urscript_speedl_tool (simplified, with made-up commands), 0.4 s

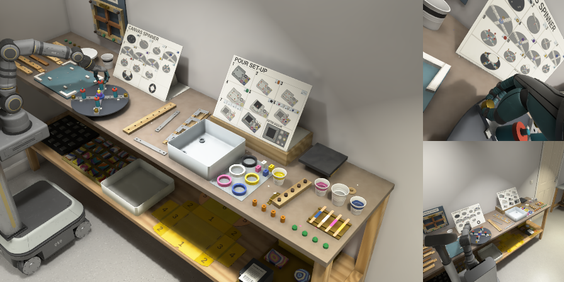R -586 1331 2254, 0 100 0, 91 0 41, 13, tips 13 26 104, 20 51 105, 6 51 105. Base. Camera 2248, 0 61 79, 100 1 0

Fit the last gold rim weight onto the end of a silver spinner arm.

speedl(in_tool([0.001, -0.002, 0.000, -0.01, 0.00, -0.02]), a=5)
rq_move(255)
set_thumb([0.000, 0.000, 0.000])
set_index([0.000, 0.000, 0.000])
set_middle([0.000, 0.000, 0.000])
set_base([0.000, 0.000, 0.000])
